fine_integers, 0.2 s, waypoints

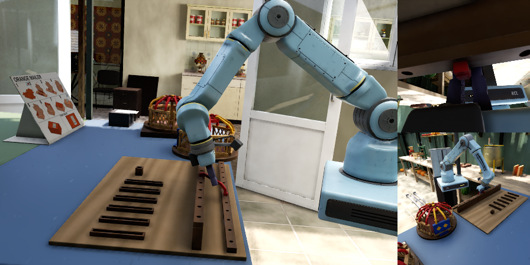R 462 222 64, -35 -12 -93, 34 -94 0, 9. Base. Camera 188 1093 393, 35 -91 -21, -93 -37 7
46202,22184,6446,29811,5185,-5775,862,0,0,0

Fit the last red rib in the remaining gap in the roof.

46324,21929,8045,29710,5358,-5861,0,-17,-6,3
